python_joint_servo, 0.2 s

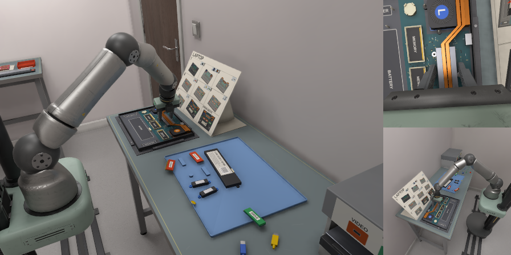R joints -12 49 27 88 -1 35 -60, 546 379 27, 0 38 -93, 100 1 0, 46. Torso joints 516. Base. Camera 166 -793 648, 35 80 -49, 90 -43 -5
arm.servo_j([-0.214, 0.854, 0.473, 1.533, -0.024, 0.618, -1.054])
arm.gripper.move(0.046)
torso.move(0.516)
base.move(0.000, 0.000, 0.000)

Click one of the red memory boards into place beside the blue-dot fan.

arm.servo_j([-0.207, 0.836, 0.478, 1.539, -0.021, 0.630, -1.054])
arm.gripper.move(0.054)
